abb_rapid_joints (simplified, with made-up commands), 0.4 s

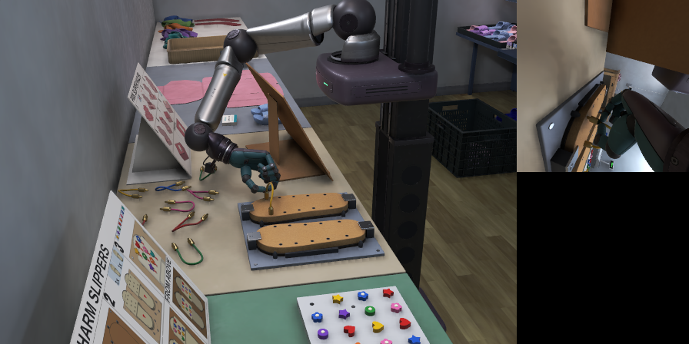R joints 31 104 61 85 145 -79 -6, 332 212 61, -30 79 -53, -94 -34 2, 0, tips 18 33 107, 20 51 108, 6 43 74, -10 40 66, -22 39 60. Torso joints 825. Base. Camera 495 1451 689, -10 -90 -42, -99 13 -4
MoveAbsJ [30.6,104.1,60.6,84.8,145.2,-78.9,-6.2], v10, fine, tool0;
g_MoveTo 0.0;
Set_thumb [17.6,32.8,106.6];
Set_index [19.8,50.7,108.3];
Set_middle [5.9,43.1,73.9];
Set_ring [-10.1,40.4,65.9];
Set_little [-21.6,39.2,59.7];
Set_torso [825.1];
Set_base [0.0,0.0,0.0];

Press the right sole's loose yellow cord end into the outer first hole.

MoveAbsJ [30.6,104.4,60.4,84.4,145.0,-78.9,-6.5], v10, fine, tool0;
g_MoveTo 0.1;
Set_thumb [19.5,49.5,98.4];
Set_index [22.3,36.8,98.1];
Set_middle [6.1,43.5,68.7];
Set_ring [-10.1,40.4,60.8];
Set_little [-20.4,39.2,56.4];
Set_base [-0.1,0.0,0.0];
